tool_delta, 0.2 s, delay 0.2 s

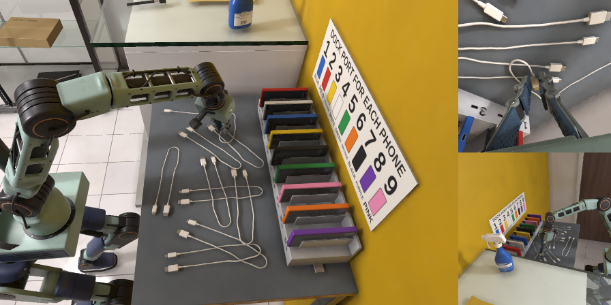R 7 755 691, 14 94 32, -90 -1 44, 15. Base. Camera 802, 3 79 61, 100 -4 0

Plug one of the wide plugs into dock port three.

R495462499519500549485 B500500500
